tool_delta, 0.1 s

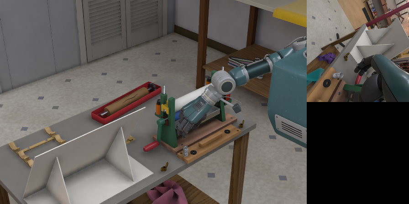R 124 998 1466, -26 93 27, -73 -1 -68, 45, tips 15 17 125, 23 76 125, 6 77 125, -10 40 66, -21 39 59. Base. Camera 1116, 0 51 86, 100 1 0

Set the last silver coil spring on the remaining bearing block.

R516517520501497501500t500500500i500501500m500500500r500500500l500500500 B500500500
